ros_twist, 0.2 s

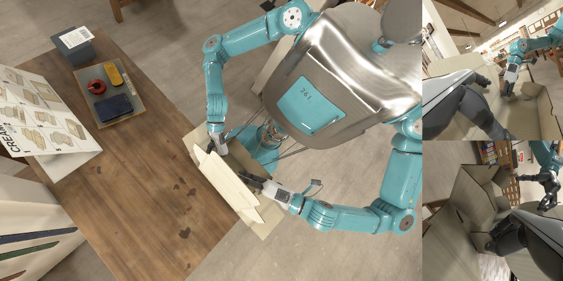R 495 -121 49, 56 -1 -83, 6 100 2, 0, tips 14 41 124, 22 53 126, 5 53 124. L 450 48 140, -6 -54 -84, -51 74 -44, 96, tips 16 20 118, 21 -112 122, 4 -115 121. Base. Camera 722 -53 822, -35 -14 -93, -71 69 16

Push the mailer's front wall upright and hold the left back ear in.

right_twist: {linear: {x: 0.000, y: 0.000, z: 0.000}, angular: {x: 0.00, y: 0.00, z: 0.00}}
right_gripper: {position: 0.000}
right_thumb: {thumb_x: 0.000, thumb_y: 0.000, thumb_z: 0.000}
right_index: {index_x: 0.000, index_y: 0.000, index_z: 0.000}
right_middle: {middle_x: 0.000, middle_y: 0.000, middle_z: 0.000}
left_twist: {linear: {x: -0.024, y: 0.031, z: -0.001}, angular: {x: -0.51, y: 0.35, z: 0.34}}
left_gripper: {position: 0.096}
left_thumb: {thumb_x: 0.000, thumb_y: 0.000, thumb_z: 0.000}
left_index: {index_x: 0.000, index_y: 0.000, index_z: 0.000}
left_middle: {middle_x: 0.000, middle_y: 0.000, middle_z: 0.000}
cmd_vel: {linear: {x: 0.000, y: 0.000}, angular: {z: 0.00}}
